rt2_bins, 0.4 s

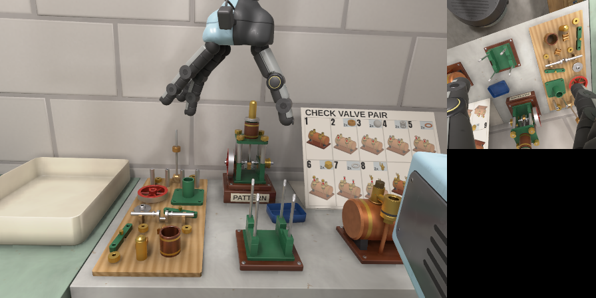R 411 444 303, 0 0 -100, 0 100 0, 152, tips 0 -92 176, 30 125 157, 0 90 178, -30 125 157. Base. Camera -63 310 376, 91 29 -29, 32 -95 4

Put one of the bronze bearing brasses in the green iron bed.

0 126 145 119 131 124 126 37 128 138 128 128 128 128 128 117 127 128 128 128 128 128 128
